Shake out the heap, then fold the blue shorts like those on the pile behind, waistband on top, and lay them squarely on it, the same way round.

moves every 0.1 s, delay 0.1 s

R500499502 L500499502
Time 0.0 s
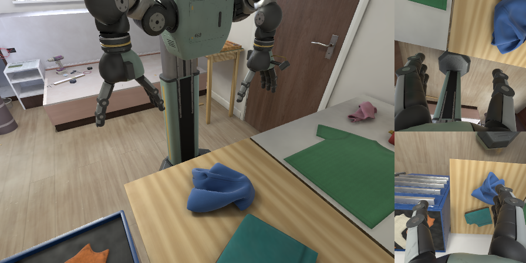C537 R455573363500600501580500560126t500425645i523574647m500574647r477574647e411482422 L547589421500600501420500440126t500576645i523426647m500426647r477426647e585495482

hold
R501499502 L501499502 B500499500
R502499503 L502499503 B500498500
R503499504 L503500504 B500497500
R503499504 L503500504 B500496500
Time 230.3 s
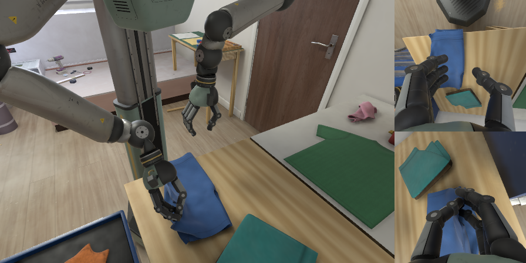C537 R483635333543573447410530468000t500497645i523500645m500514649r477496644e415530326 L499609396490599490594512533047t500533645i523468647m500468647r477468647e560516447

R500499501492501497500e546513501
hold
R500499500498501500500
R499499501
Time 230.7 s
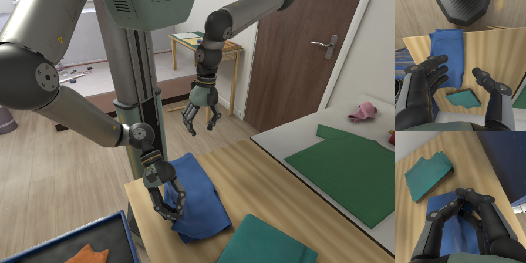C537 R483635332545565438411531467000t500497645i523500645m500514649r477496644e428537327 L499609396490599490594512533047t500533645i523468647m500468647r477468647e560516447

hold
hold
hold
R500501501500500501500
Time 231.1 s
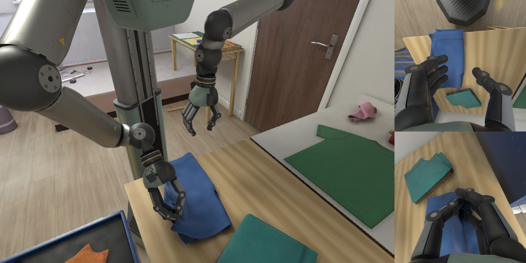C537 R482635332545564438411530467000t500497645i523500645m500514649r477496644e429538328 L498609396491599490594512533047t500533645i523468647m500468647r477468647e560516447

R498502500500501502500
R497504498499501503500
R496506498499501504500
R497507500500502504500
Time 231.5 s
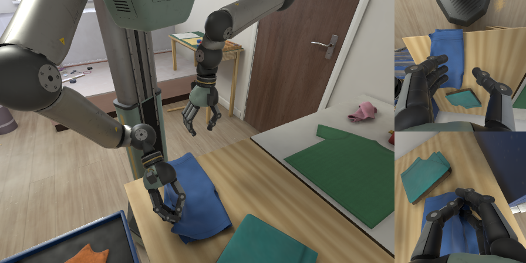C537 R482636331542565437409527468000t500497645i523500645m500514649r477496644e429538328 L499609396490599490594512533047t500533645i523468647m500468647r477468647e560516447

R498507500500502504500
R499507502500501504500
R499507504500502504500
R498508505500502504500
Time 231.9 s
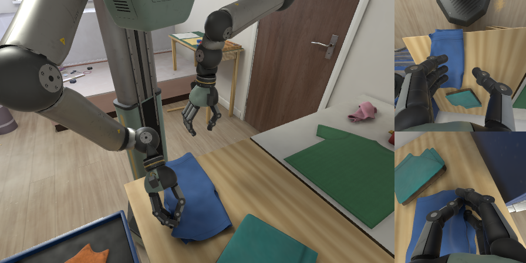C537 R481640331537567436407522470000t500497645i523500645m500514649r477496644e429538328 L499609396490599490594512533047t500533645i523468647m500468647r477468647e560516447

R498508506499502504500
R498506506500501504500
R498504506500501503500
hold
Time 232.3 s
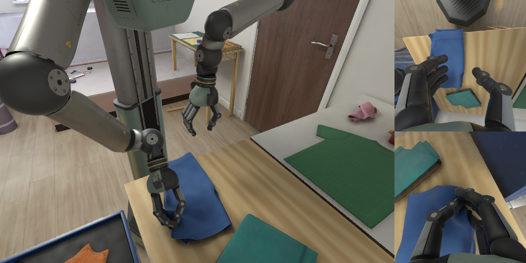C537 R480644333531569435405516472000t500498645i523500645m500514649r477496644e430540329 L499609396490599490594512533047t500533645i523468647m500468647r477468647e560516447

R499500503
hold
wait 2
R498498501t500509495
R497498501t500506496i500501500m500488496r500502501
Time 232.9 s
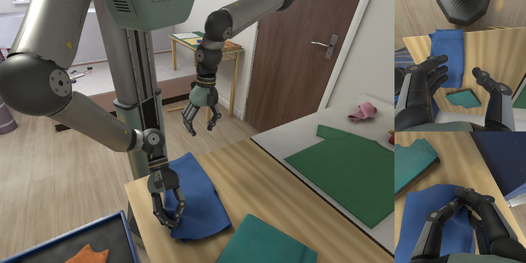C537 R480644333530569434405515472000t500498645i523500645m500514649r477496644e431541330 L499609396490599490594512533047t500533645i523468647m500468647r477468647e560516447

R497498501t500498499i500505501m500492497r500508502
R497498501t500497500i500504502m500490498
R496498500t500494500i500507502m500494498r500511502
R496498500t500496500i500503501m500492497r500508502
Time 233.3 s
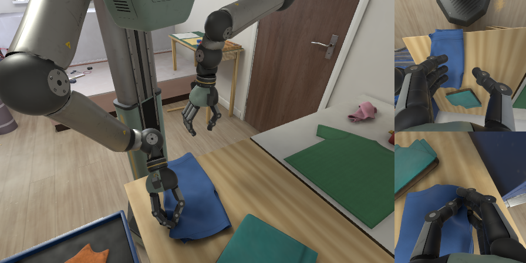C537 R479644333530569435405515472000t500495645i523503646m500512649r477500645e430541329 L499609396490599490594512533047t500533645i523468647m500468647r477468647e560516447

R496498501t500494500i500505500m500497497r500511502
R497498501t500497500i500502500m500496497r500507501
R497498501t500494500i500505500m500501498r500505500
R496497500i500502500m500501499r500500499
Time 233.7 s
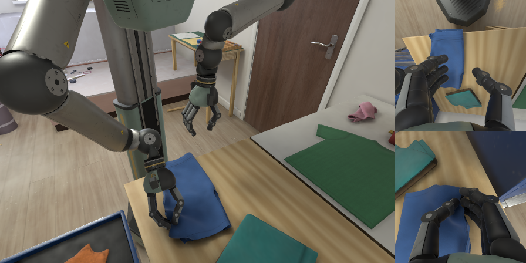C537 R478644332530569435405515472001t500489645i523508647m500507646r477511647e430540329 L499609396490599490594512533047t500533645i523468647m500468647r477468647e560516447

R496496500501500500500t500495500i500505500m500506501r500502500
R496495500502500500500t500499500i500503500m500505501r500501500
R495493500503500501500t500497500i500506500m500507501r500504500
R495491499504500501500t500499500i500503500m500503501r500502500
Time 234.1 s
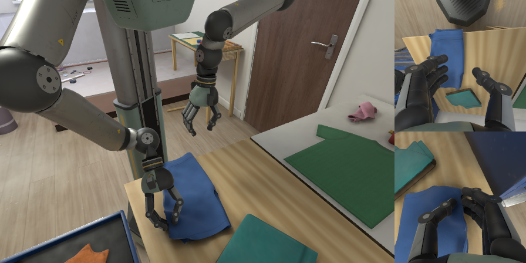C537 R476643332530570436405515473009t500484645i523512647m500511646r477513647e427538328 L499609396490599490594512533047t500533645i523468647m500468647r477468647e560516447

R495489500505501501500t500496500i500505500m500505501r500505500
R496487501506501502500t500499500i500501500m500502500r500502500
R498485501508501502500t500496500i500504500m500505500r500504500
R499485502511501502500t500499500i500501500m500501500r500501500
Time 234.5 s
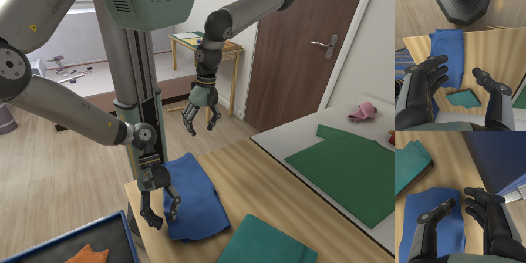C537 R474639331527576441404515475016t500482645i523516647m500516647r477517647e418531325 L499609396490599490594512533047t500533645i523468647m500468647r477468647e560516447

R500484503512501502500t500496500i500504500m500504500r500503500
R500483504512501503500t500494500i500506500m500506500r500506500
R502482504512501503500t500498500i500502500m500502500r500502500
R503480504513501503500t500496500i500504500m500503500r500504500
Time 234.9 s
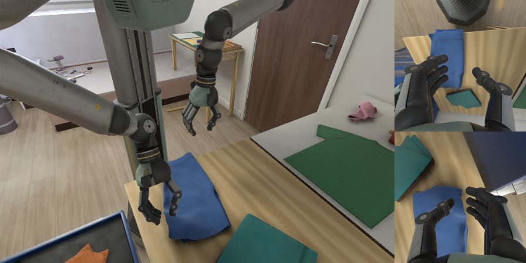C537 R475632332524585454404516479024t500478645i523520647m500520647r477520647e407520324 L498609396491599490594512533047t500533645i523468647m500468647r477468647e560516447

R504479505514501504500t500498500i500501500r500501500
R505479506514501504500t500495500i500505500m500505500r500505500
R506480506512501504500t500498500i500501500m500502500r500502500
R505485505509501503500t500496500i500504500m500504500r500504500
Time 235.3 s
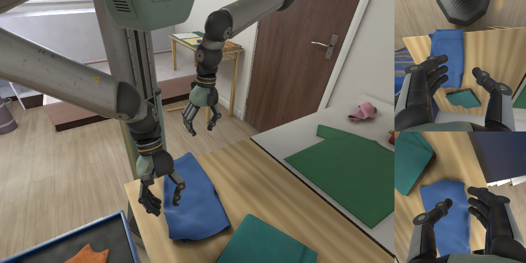C537 R476624334520594471403515483031t500475645i523524647m500524647r477523647e405513323 L499609396490599490594512533047t500533645i523468647m500468647r477468647e560516447

R504489504506501502500t500493500i500506500m500506500r500506500
Rt500492500i500508500m500508500r500508500
hold
hold
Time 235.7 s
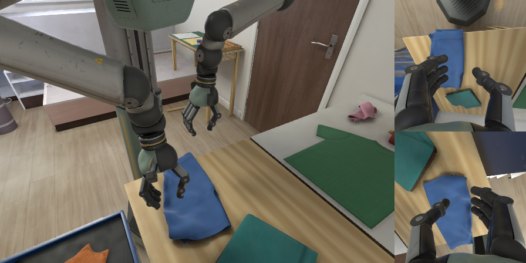C537 R478619336516596479402513485043t500469645i523530647m500530647r477530647e406512322 L499609396490599490594512533047t500533645i523468647m500468647r477468647e560516447

R500499502
R500499503500501500500i500501500 L502499502t500501500i500499500m500499500r500499500
R500499506501503500500 L507497505500501499500
R500500511502505500500t500499500i500501500m500501500r500501500 L513496508499503499500t500502500i500498500m500498500r500498500
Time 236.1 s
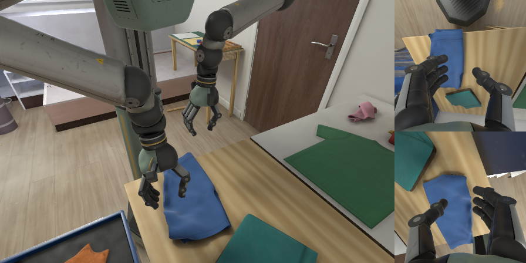C537 R478619336516597479402513486049t500466645i523533647m500533647r477533647e407512322 L499609396491599490594512533048t500534645i523468647m500468647r477468647e561516447

R501500516502507500500 L519494511499504499500t500504500i500497500m500497500r500497500
R502501520503509499500t500498500i500502500m500501500r500501500 L524493513499505498500t500502500i500498500m500498500r500498500
R501502522504511499500m500501500r500501500 L527493514498506497500t500505500i500495500m500495500r500495500
R500503523504512500500t500498500m500502500r500502500 L528493515498507497500t500502500i500498500m500498500r500498500
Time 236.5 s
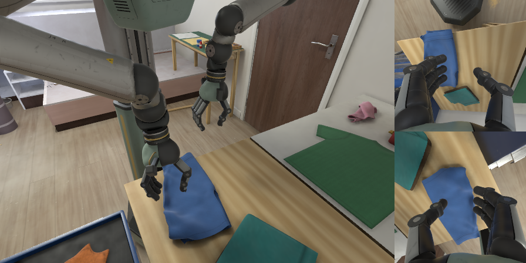C537 R478620343514597482401514499051t500465645i523534647m500534647r477534647e409514322 L508607400493599489596510526053t500536645i523466647m500465647r477466647e566513453

R501503524504512500500i500501500 L527493514499507498500t500505500i500495500m500495500r500495500
R502504525504512499500t500498500i500502500m500502500r500502500 L526493513499507498500t500502500i500498500m500498500r500498500
R502504524504512499500 L523494512499506497500t500505500i500495500m500496500r500495500
R501505525504512499500t500498500i500502500m500502500r500502500e516510500 L521496512498506497500t500502500i500498500m500498500r500498500
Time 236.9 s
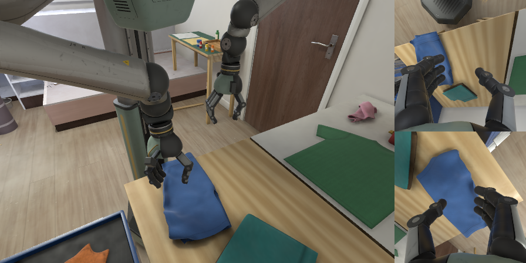C537 R479622353512598486403514518054t500463645i523536647m500536647r477536647e415519322 L520604406495599487598507516060t500539645i523462647m500461647r477462647e573509463

R501505526505512499500 L519497510498507498500t500505500i500496500m500495500r500496500
R502505526504513499500t500498500i500502500m500502500r500502500 L517497509499506498500t500502500i500498500m500498500r500498500
R502506528502514499500 L515498508499504498500t500505500i500495500m500495500r500495500
R502507529500516498500t500497500i500502500m500502500r500502500 L513499508499503499500t500502500i500498500m500498500r500498500
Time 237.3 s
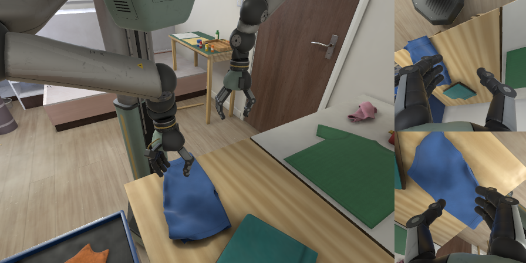C537 R479624364511599490408514537058t500462645i523537647m500537647r477537647e421524322 L528603410497599485600504507067t500543645i523458647m500458647r477458647e577506470

R502508530499517497500i500502500r500502500 L513499507499502499500t500505500i500495500m500495500r500495500e505493511
R502509531498517497500i500502500m500502500r500502500 L513499507500502499500t500503500i500498500m500498500r500498500e504493509
R502510531498518497500t500498500i500502500m500502500r500502500 L512499507500502499500t500506500i500495500m500495500r500495500
R503510531499518497500t500497500i500502500m500503500r500502500e539526516 L511500507499502499500t500503500i500498500m500498500r500498500
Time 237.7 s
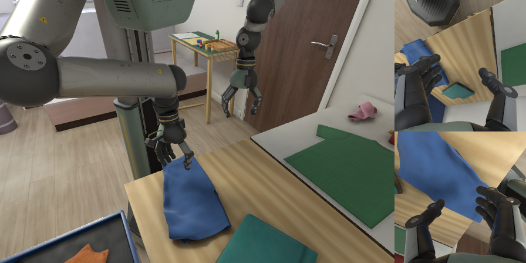C537 R480628376512598485421518559062t500459645i523539647m500539647r477539647e431535326 L534603412498599485600503503075t500547645i523454647m500454647r477454647e579504475

R502511530499518497500i500502500r500502500e545521517 L511500506499502499500t500505500i500495500m500495500r500495500
R502511526498516497500i500502500m500502500r500502500e545517519 L510499505500502499500t500502500i500498500m500498500r500498500
R501512524498514498500t500498500i500502500m500502500r500502500e547511519 L509499505500502499500t500505500i500495500m500495500r500495500
R500512522498512497500t500498500i500502500m500502500r500502500e551504519 L508499505499502499500t500502500i500498500m500498500r500498500
